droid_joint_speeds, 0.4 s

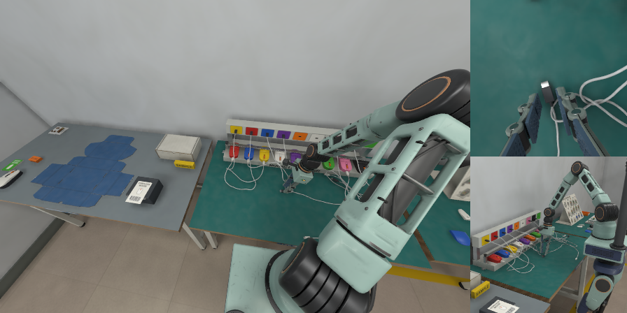R joints 37 49 26 116 -24 24 -89, 440 -62 47, 0 18 -98, 100 3 0, 26. Torso joints 437. Base. Camera -3 146 770, 64 9 -76, 14 -99 0

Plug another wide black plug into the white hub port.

[-0.06, 0.05, -0.02, 0.00, -0.04, -0.04, -0.01, 0.83, 0.000, 0.000, 0.000, 0.000]
